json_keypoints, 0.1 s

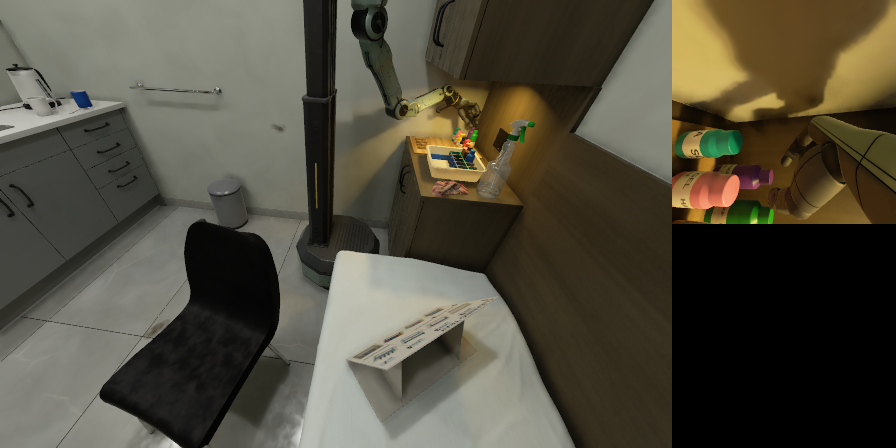R 729 369 957, 60 -40 -70, 68 72 17, 23, tips 19 27 149, 20 86 150, 8 53 89, -13 48 80. Base. Camera 164 -1278 1375, -11 78 -62, 99 17 3
{"arm": {"points": [657.1, 416.1, 1040.4, 714.1, 353.2, 953.0, 743.1, 383.9, 960.3], "thumb": [19.5, 27.3, 148.9], "index": [19.6, 86.0, 150.3], "middle": [7.8, 52.6, 89.1], "ring": [-13.5, 48.2, 79.7]}, "base": [0.0, 0.0, 0.000]}

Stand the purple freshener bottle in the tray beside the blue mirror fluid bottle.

{"arm": {"points": [659.1, 415.2, 1034.3, 716.8, 353.0, 947.0, 744.4, 382.3, 954.0], "thumb": [19.5, 29.3, 148.9], "index": [19.6, 83.0, 150.3], "middle": [7.6, 52.5, 89.2], "ring": [-13.5, 48.5, 79.3]}}
